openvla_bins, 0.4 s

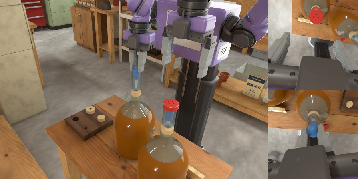R 10 -77 709, -6 88 47, -87 -28 40, 21. L 123 -61 511, -2 85 52, -71 -38 59, 94. Base. Camera 692, 2 -85 -52

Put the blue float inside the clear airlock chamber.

128 128 129 128 130 129 87 128 128 128 128 128 128 255 128 128 128
